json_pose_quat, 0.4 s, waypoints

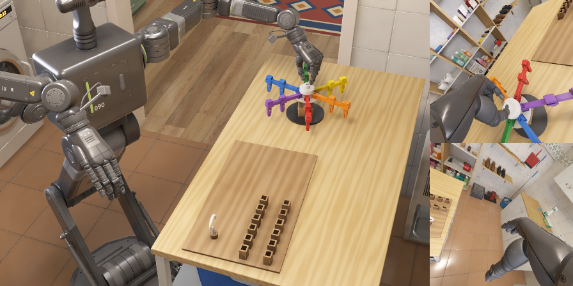R 431 -256 378, 0 0 -100, 100 0 0, 96, tips 15 -12 123, 21 106 124, 4 106 125, -13 107 122, -28 104 102. L 283 672 156, 4 3 -100, -100 3 -4, 13, tips 15 -27 124, 16 -64 126, 7 -45 63, -11 -43 56, -22 -42 51. Base. Camera 1416 -774 1352, -58 51 -63, 68 73 -3
{"right": {"position": [0.431, -0.256, 0.378], "rotation": [0.000, -0.708, -0.707, 0.001], "gripper": 0.096, "thumb": [0.015, -0.012, 0.123], "index": [0.021, 0.106, 0.124], "middle": [0.004, 0.106, 0.125], "ring": [-0.013, 0.107, 0.122], "little": [-0.028, 0.104, 0.102]}, "left": {"position": [0.283, 0.672, 0.156], "rotation": [0.025, -0.697, 0.717, -0.002], "gripper": 0.013, "thumb": [0.015, -0.027, 0.124], "index": [0.016, -0.064, 0.126], "middle": [0.007, -0.045, 0.063], "ring": [-0.011, -0.043, 0.056], "little": [-0.022, -0.042, 0.051]}, "base": [0.000, 0.000, 0.000]}

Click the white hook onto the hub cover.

{"left": {"position": [0.329, 0.533, 0.163], "rotation": [0.021, -0.731, 0.683, 0.002], "gripper": 0.017, "thumb": [0.015, -0.024, 0.125], "index": [0.015, -0.069, 0.126], "middle": [0.006, -0.043, 0.074], "ring": [-0.010, -0.041, 0.064], "little": [-0.021, -0.039, 0.058]}}
